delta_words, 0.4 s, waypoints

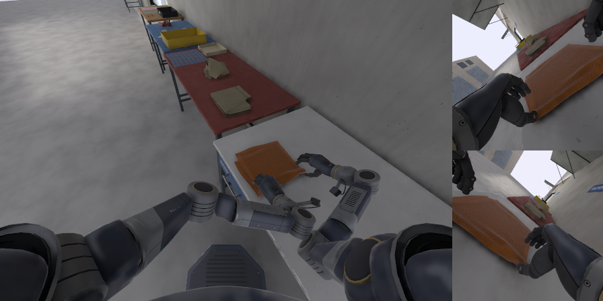R 369 625 382, -22 92 32, -53 -39 75, 50, tips 15 15 124, 21 79 125, 4 80 125, -13 80 121, -28 82 109. L 171 628 289, -13 92 37, 30 39 -87, 43, tips 15 -18 124, 21 -76 125, 4 -76 125, -13 -76 122, -27 -79 109. Base. Head 0 52. Camera 1482, 0 78 62, 100 0 0

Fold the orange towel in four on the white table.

R left 7 up 28 away 17 tipnear 3 tipright 2 open 1t500499500i500500500m500500500r500500500l500500500 L left 8 up 31 away 16 tipaway 0t500500501i500500500m500500500r500500500l500500500 B500500500 E499500
